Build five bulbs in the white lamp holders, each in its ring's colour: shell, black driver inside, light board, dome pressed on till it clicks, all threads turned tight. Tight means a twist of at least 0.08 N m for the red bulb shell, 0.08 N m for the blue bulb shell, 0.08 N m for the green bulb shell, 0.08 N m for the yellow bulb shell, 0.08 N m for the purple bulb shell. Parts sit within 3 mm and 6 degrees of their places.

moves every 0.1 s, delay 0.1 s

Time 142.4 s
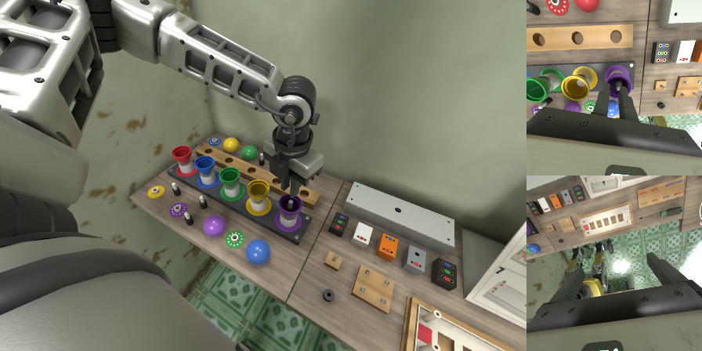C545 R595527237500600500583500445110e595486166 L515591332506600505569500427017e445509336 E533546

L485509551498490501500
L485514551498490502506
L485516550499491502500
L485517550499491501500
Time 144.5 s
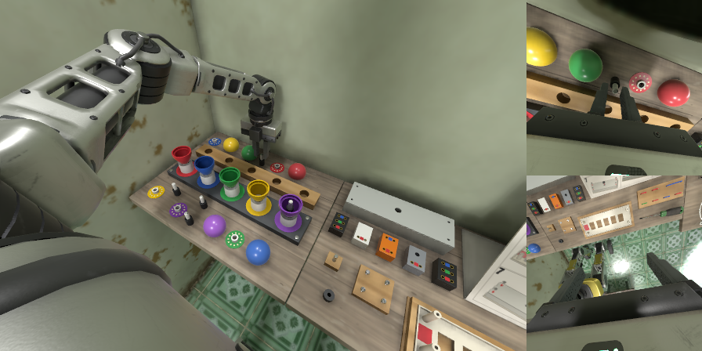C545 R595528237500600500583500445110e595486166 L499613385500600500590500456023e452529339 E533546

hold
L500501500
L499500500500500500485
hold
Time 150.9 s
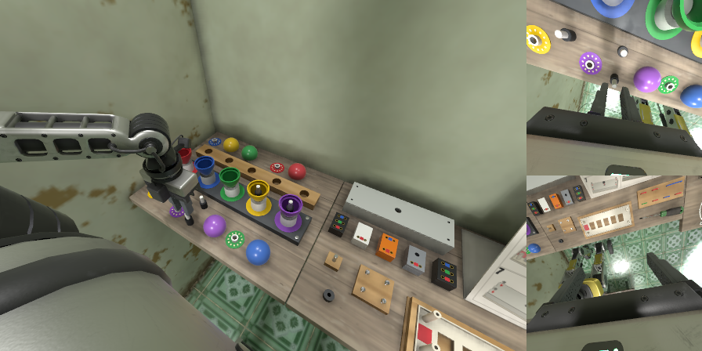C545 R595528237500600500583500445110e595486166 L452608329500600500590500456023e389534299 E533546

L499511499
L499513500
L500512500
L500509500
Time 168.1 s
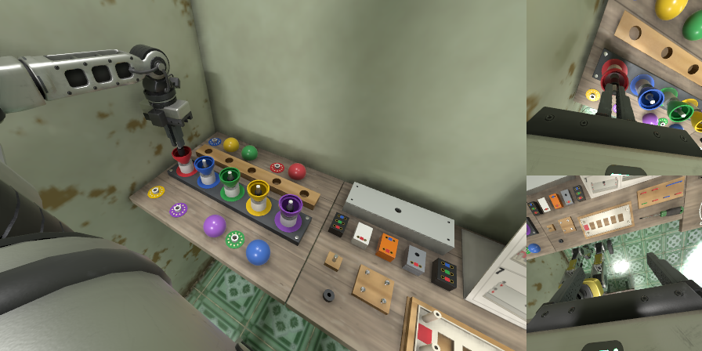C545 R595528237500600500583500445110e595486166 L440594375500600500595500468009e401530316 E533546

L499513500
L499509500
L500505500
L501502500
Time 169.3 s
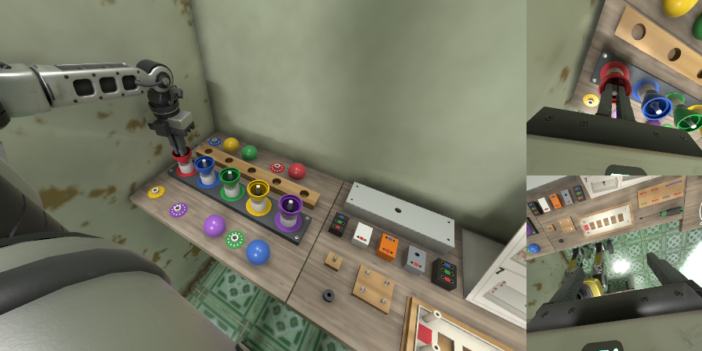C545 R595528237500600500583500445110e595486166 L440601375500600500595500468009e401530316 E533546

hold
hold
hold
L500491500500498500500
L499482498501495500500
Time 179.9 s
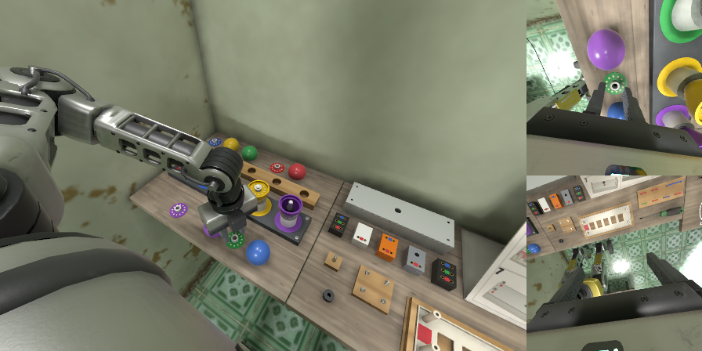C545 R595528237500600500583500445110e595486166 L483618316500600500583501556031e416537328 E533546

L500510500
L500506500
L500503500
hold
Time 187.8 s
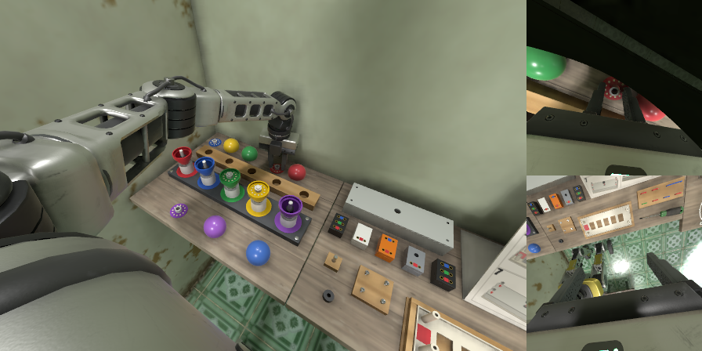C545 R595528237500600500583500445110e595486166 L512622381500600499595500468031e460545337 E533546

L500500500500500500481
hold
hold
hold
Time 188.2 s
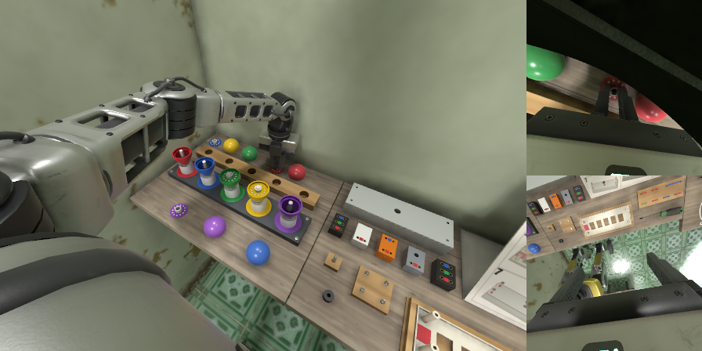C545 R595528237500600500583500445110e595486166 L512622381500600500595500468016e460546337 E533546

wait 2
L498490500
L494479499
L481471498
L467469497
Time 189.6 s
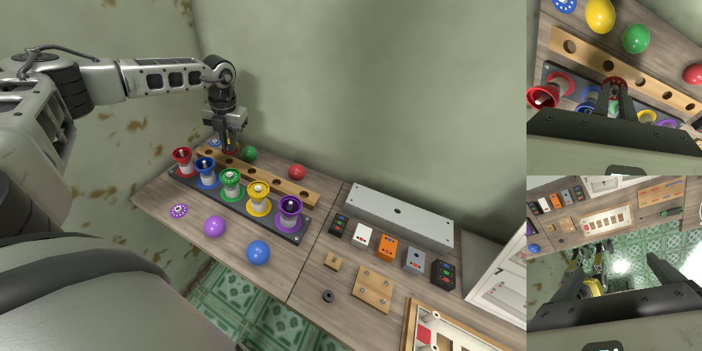C545 R595528237500600500583500445110e595486166 L473599378500600500595500468016e420533330 E533546

L450489496
L451492496
L457496496
L466500496
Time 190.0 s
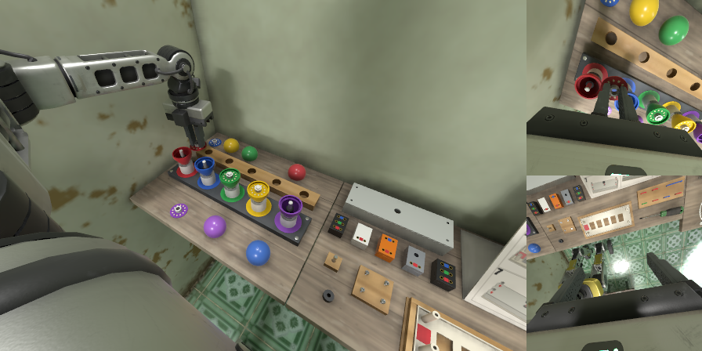C545 R595528237500600500583500445110e595486166 L451594376500600500595500468016e405531320 E533546

L479505498
L489507500
L496505500
hold
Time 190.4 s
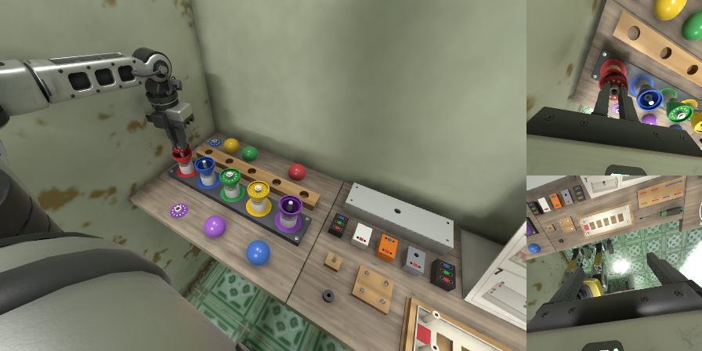C545 R595528237500600500583500445110e595486166 L441595375500600500595500468016e401531316 E533546

hold
L500500500
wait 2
L500505500
L500511500
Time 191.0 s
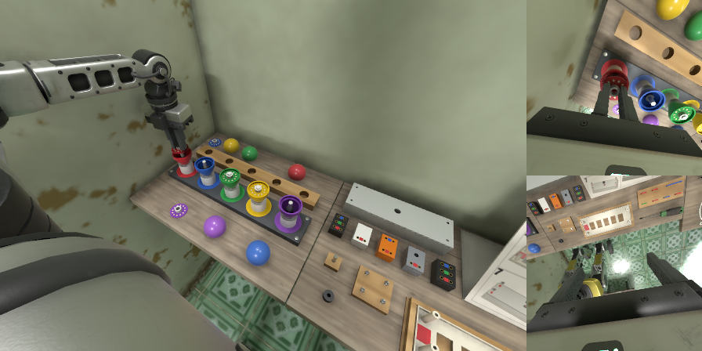C545 R595528237500600500583500445110e595486166 L440596375500600500595500468016e401531316 E533546

L500513501
L500511500
L500507500
L500505500
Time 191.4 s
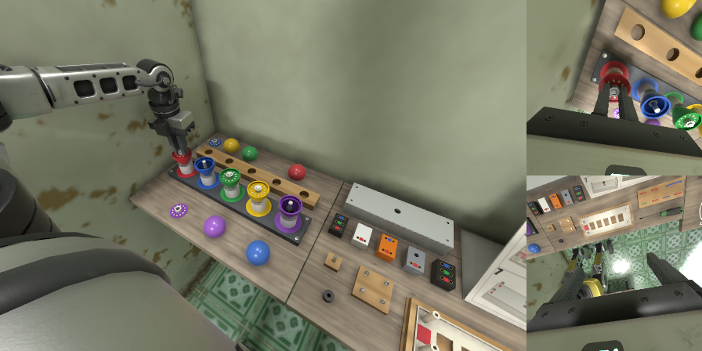C545 R595528237500600500583500445110e595486166 L440601375500600500595500468016e401531316 E533546

hold
hold
hold
L500500500
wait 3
L500500500500500500510
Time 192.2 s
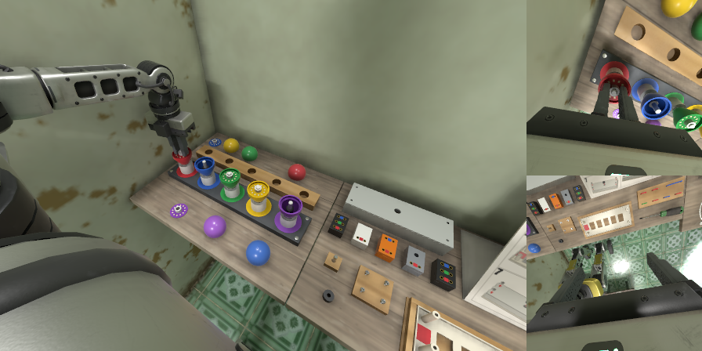C545 R595528237500600500583500445110e595486166 L440601375500600500595500468016e401532316 E533546

L500500500500500500505
hold
hold
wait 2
L500493500
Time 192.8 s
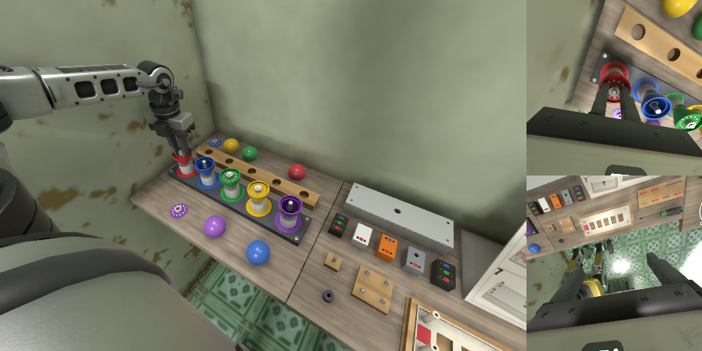C545 R595528237500600500583500445110e595486166 L440601375500600500595500468021e401532316 E533546

L500486501
L502484505500499500500
L505489512502496499500
L511498528507487498500
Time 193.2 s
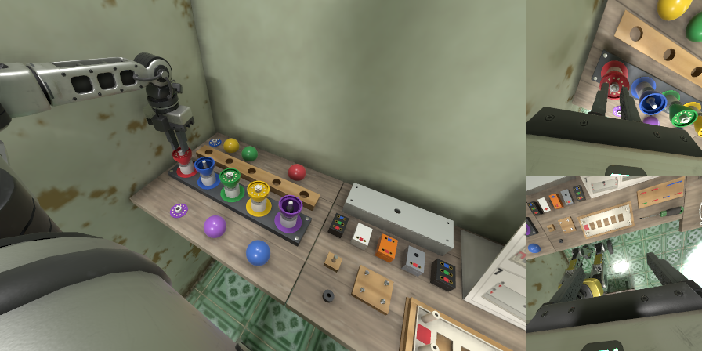C545 R595528237500600500583500445110e595486166 L440596376500600500595500469021e401531317 E533546

L516506542511479498510
L518511550514474499500
L518514553516472500500
L517515551516473501500
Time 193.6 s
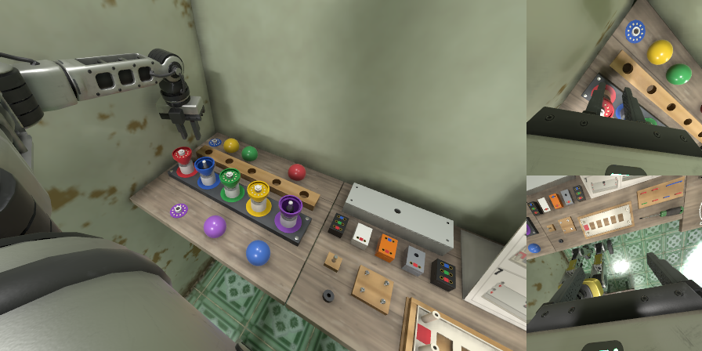C545 R595528237500600500583500445110e595486166 L447598392500599515600500496031e409533323 E533546

L515515548515474503500
L512515540513478504500
L509514530510483504500
L505511519507488502500
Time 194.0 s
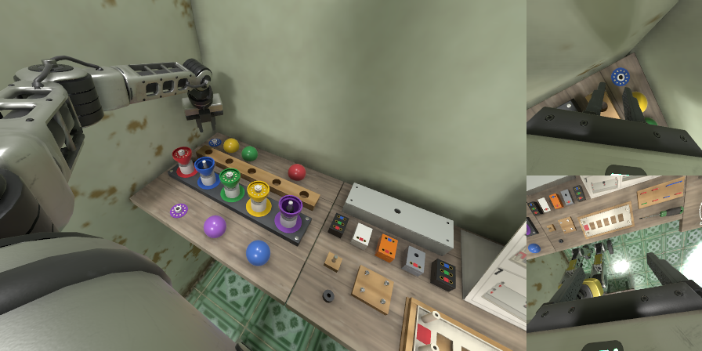C545 R595528237500600500583500445110e595486166 L453604412488594533594500534031e425538333 E533546

L502508510504493501500
L500504504
L501501501501500501500
hold
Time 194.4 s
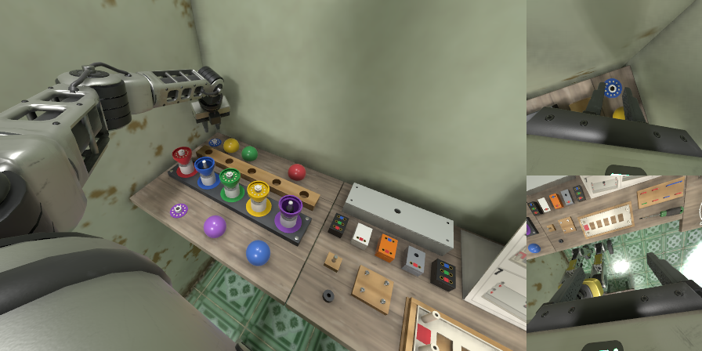C545 R595528237500600500583500445110e595486166 L455608418481591537589500545031e433540335 E533546

L500500500
hold
hold
L499508500
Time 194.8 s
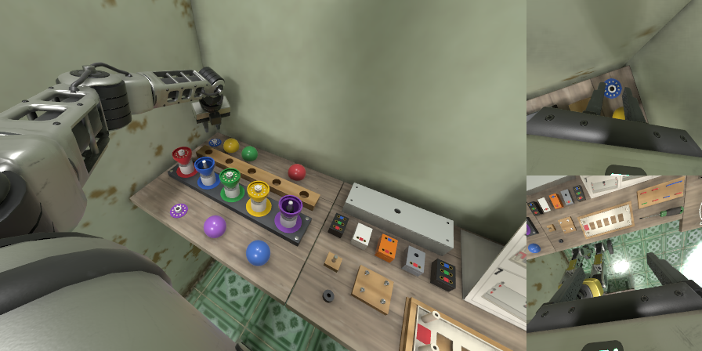C545 R595528237500600500583500445110e595486166 L455608418481591538590500545031e433540335 E533546

L498515500
L499521500
L500523500
L500521500
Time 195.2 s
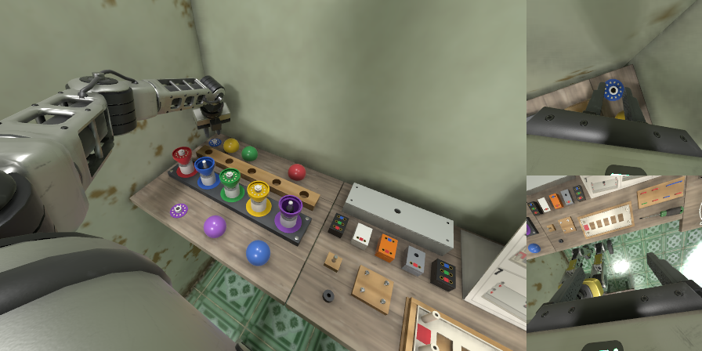C545 R595528237500600500583500445110e595486166 L454615418481591538590500545031e434543335 E533546

L500516500
L500511500
L500506500
hold
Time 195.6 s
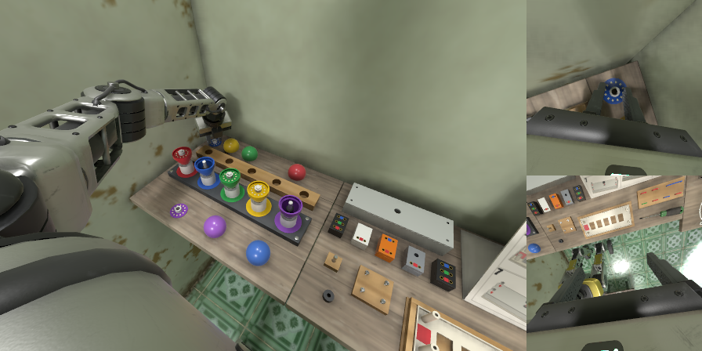C545 R595528237500600500583500445110e595486166 L454621418481591538590500545031e438546335 E533546

hold
L500500500500500500480
hold
hold
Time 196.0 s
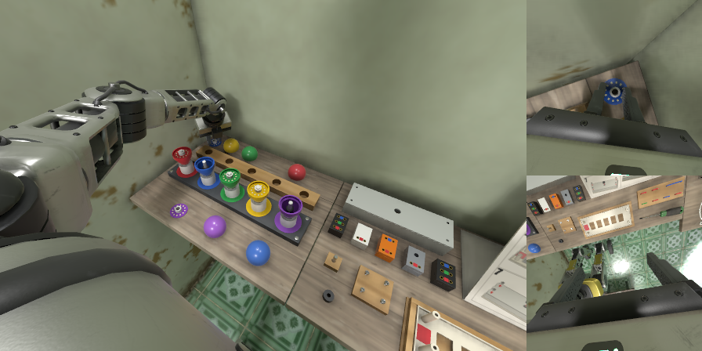C545 R595528237500600500583500445110e595486166 L454621418481591538590500545017e438547335 E533546

hold
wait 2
L500492498
L501482493500499500500
L501474482500498500500e473479495
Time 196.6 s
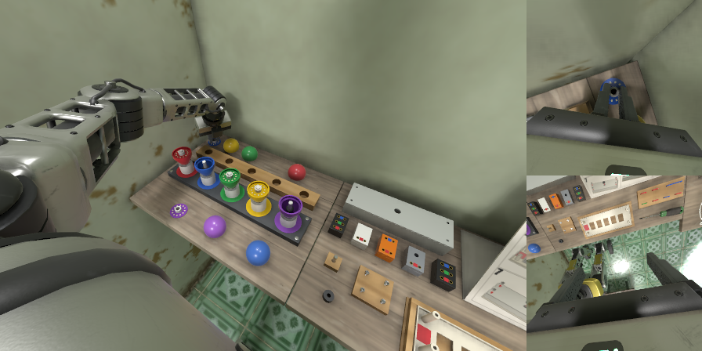C545 R595528237500600500583500445110e595486166 L454619417481591538589500545016e437546335 E533546

L503471470500498500500
L503472462499497500500
L504475459499497500500
L504477457500497500500
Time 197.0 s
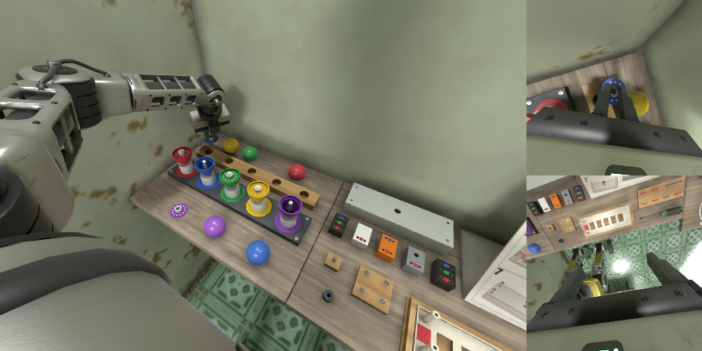C545 R595528237500600500583500445110e595486166 L455607404480591537588500548016e423537332 E533546

L504479456500496500500
L504480456499496500500
L504481456499497500500
L504483456499497500500
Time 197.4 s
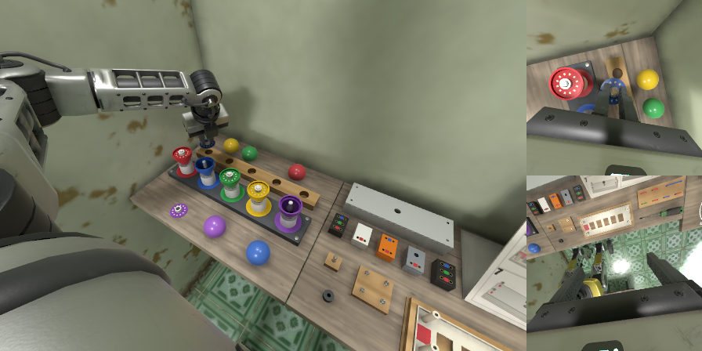C545 R595528237500600500583500445110e595486166 L457598385478591536585500552016e412533326 E533546

L504486457499497500500
L504491462500497500500
L503497470
L502503481499499500500
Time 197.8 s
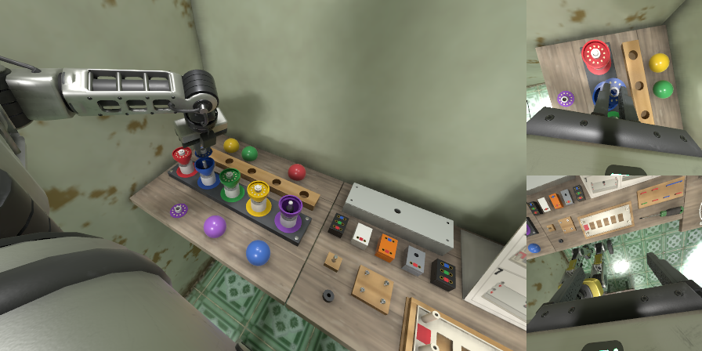C545 R595528237500600500583500445110e595486166 L459593367477590536583499555016e406532321 E533546

L501507491499499500500
hold
hold
hold
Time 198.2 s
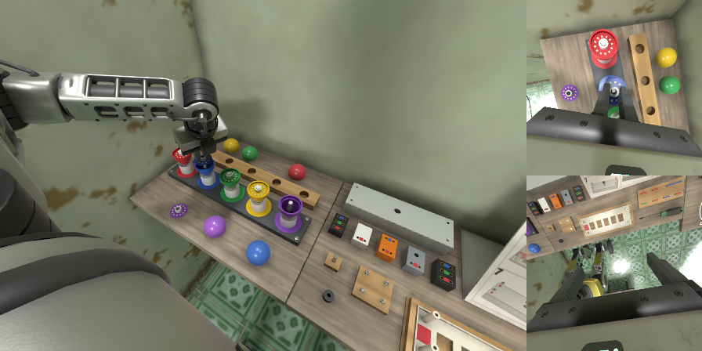C545 R595528237500600500583500445110e595486166 L459594364476591535583500556016e405532320 E533546

L500500500
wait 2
L500505500
L500511500
L500513500
L500511500
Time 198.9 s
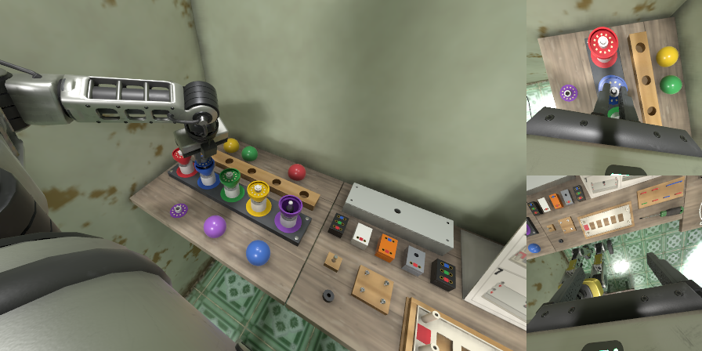C545 R595528237500600500583500445110e595486166 L459597364476591535583500556016e405533320 E533546

L500507500
L500506500
hold
L500506500
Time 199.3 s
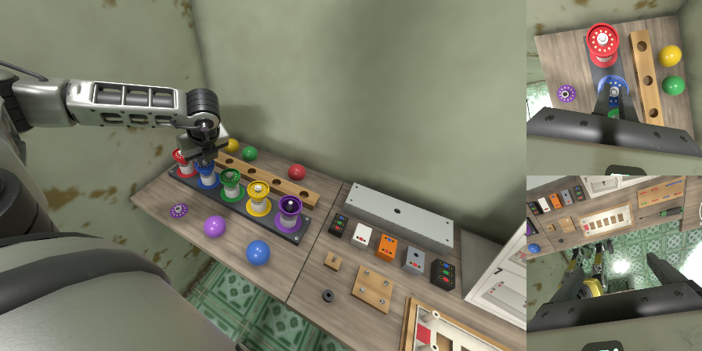C545 R595529237500600500583500445110e595486166 L459599364476590535583500556016e406533321 E533546

hold
hold
L498504501
L497503502
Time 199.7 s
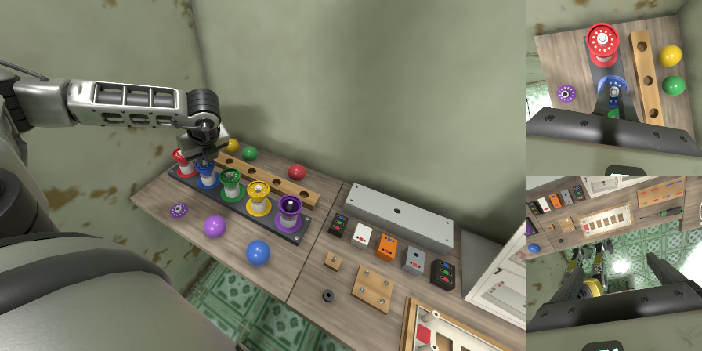C545 R595529237500600500583500445110e595486166 L459599364476590535583500556016e406533321 E533546

L497502501
L497502499
L498502497
L500501496
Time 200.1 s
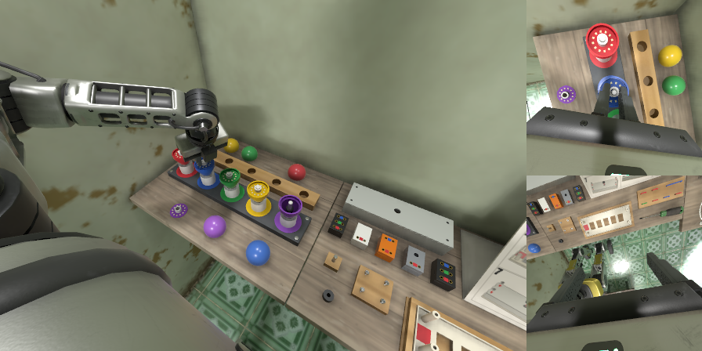C545 R595528237500600500583500445110e595486166 L458599364477591535583500556016e405533320 E533546

L502501496
L504501497
L504501498
L504501500
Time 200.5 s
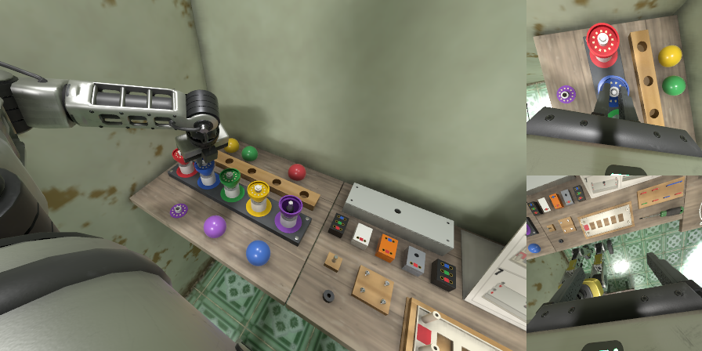C545 R595528237500600500583500445110e595486166 L459599364476590536583500556016e406533321 E533546

L503501502
L501501503
L499501502
L498501501
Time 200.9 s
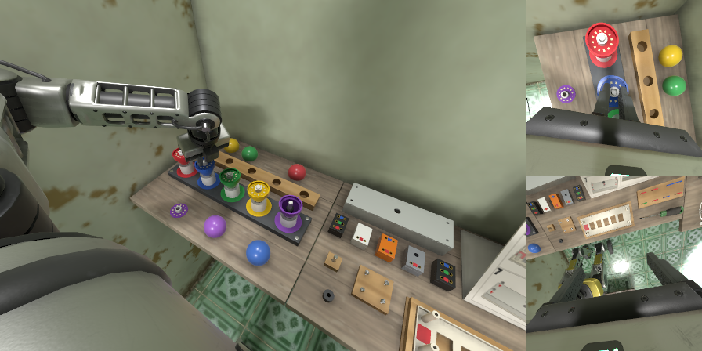C545 R595528237500600500583500445110e595486166 L459600364476591535583501556016e406533321 E533546

L499501499
L500502498
L501503498
hold
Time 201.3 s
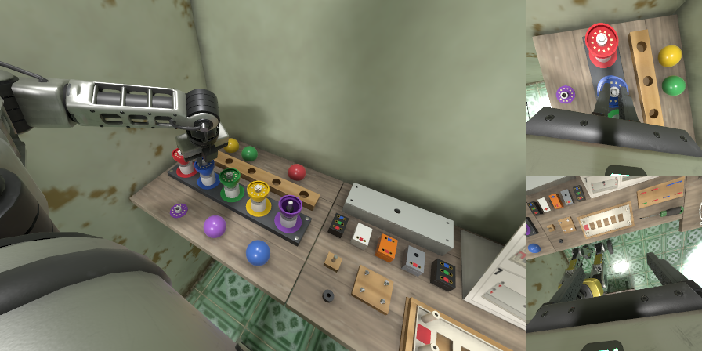C545 R595528237500600500583500445110e595486166 L459600364476590536583500556016e406533321 E533546

L500503499
hold
L500502499
hold
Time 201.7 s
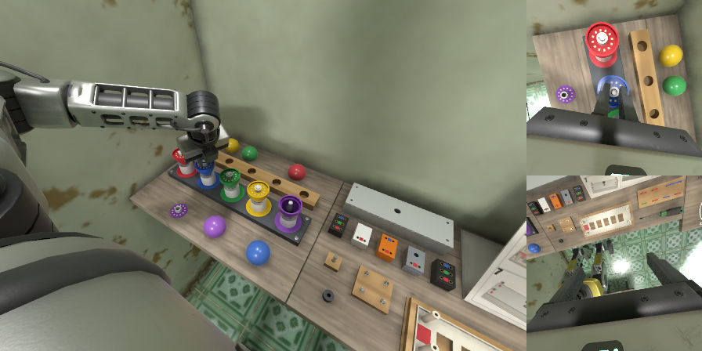C545 R595528237500600500583500445110e595486166 L459600364476590536583500556016e406534321 E533546

L500500500500500500500
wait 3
L500500500500500500510
L500500500500500500505
hold
